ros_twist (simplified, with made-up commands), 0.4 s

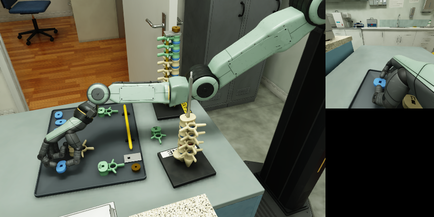R 890 -7 38, 15 55 -82, 98 -21 3, 12, tips 22 34 129, 23 78 130, 8 53 82, -14 50 73. Base. Camera 766 610 686, -26 -75 -60, -95 32 0

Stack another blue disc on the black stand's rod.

twist: {linear: {x: 0.000, y: 0.000, z: 0.015}, angular: {x: 0.00, y: 0.00, z: 0.00}}
gripper: {position: 0.009}
thumb: {thumb_x: 0.000, thumb_y: 0.000, thumb_z: 0.000}
index: {index_x: 0.000, index_y: 0.000, index_z: 0.000}
middle: {middle_x: 0.000, middle_y: 0.000, middle_z: 0.000}
ring: {ring_x: 0.000, ring_y: 0.000, ring_z: 0.000}
cmd_vel: {linear: {x: 0.000, y: 0.000}, angular: {z: 0.000}}
